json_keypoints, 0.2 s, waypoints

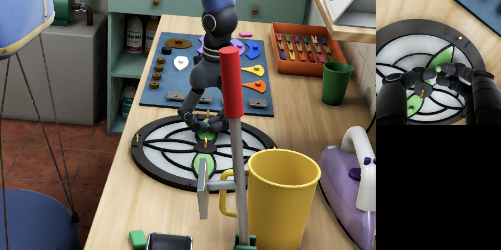R 724 -324 861, -1 0 -100, 82 57 0, 3, tips 0 -16 159, 15 15 161, -15 6 158. Base. Camera 869 -1579 1522, -14 88 -46, 98 19 7
{"arm": {"points": [724.9, -324.3, 980.8, 714.4, -330.6, 860.9, 733.5, -317.2, 860.8], "thumb": [0.0, -15.6, 159.3], "index": [15.2, 14.7, 161.5], "middle": [-15.2, 5.7, 157.6]}, "base": [0.0, 0.0, 0.000]}

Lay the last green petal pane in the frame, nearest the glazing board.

{"arm": {"points": [724.8, -325.1, 976.2, 715.8, -330.4, 856.2, 732.2, -318.9, 856.2], "thumb": [0.0, -9.4, 155.8], "index": [15.2, 6.4, 157.8], "middle": [-15.2, 5.6, 157.7]}}
